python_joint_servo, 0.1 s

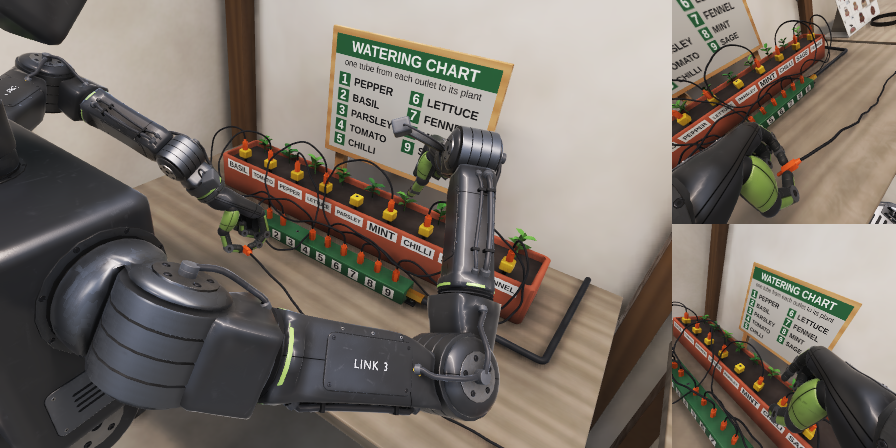R joints 57 37 -27 92 66 -70 14, 605 -183 277, 18 40 -90, 90 31 31, 23, tips 15 21 124, 15 73 125, 7 43 74, -10 40 66, -21 39 60. L joints 93 45 -110 123 55 -45 77, 408 56 103, -19 -26 -95, -92 38 8, 5, tips 19 -28 107, 20 -51 108, 7 -45 62, -10 -42 56, -22 -41 51. Torso joints 413. Base. Camera -101 -469 664, 70 45 -56, 58 -81 8
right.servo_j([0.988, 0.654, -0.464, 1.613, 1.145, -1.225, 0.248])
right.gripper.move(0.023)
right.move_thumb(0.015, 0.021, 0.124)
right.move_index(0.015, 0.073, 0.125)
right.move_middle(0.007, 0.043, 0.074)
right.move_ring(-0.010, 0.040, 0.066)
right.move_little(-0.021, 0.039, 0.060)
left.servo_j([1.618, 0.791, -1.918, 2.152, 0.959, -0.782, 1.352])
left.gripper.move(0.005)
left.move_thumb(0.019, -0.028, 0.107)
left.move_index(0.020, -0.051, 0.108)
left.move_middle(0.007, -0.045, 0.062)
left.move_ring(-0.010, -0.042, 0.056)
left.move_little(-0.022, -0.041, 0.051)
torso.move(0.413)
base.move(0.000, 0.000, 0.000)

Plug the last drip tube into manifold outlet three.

right.servo_j([0.879, 0.657, -0.411, 1.700, 1.245, -1.133, 0.141])
right.gripper.move(0.022)
right.move_thumb(0.015, 0.020, 0.124)
left.servo_j([1.688, 0.799, -1.923, 2.034, 1.349, -0.607, 0.988])
left.gripper.move(0.000)
left.move_thumb(0.019, -0.031, 0.105)
left.move_index(0.020, -0.043, 0.103)
left.move_ring(-0.011, -0.042, 0.057)
left.move_little(-0.021, -0.041, 0.051)
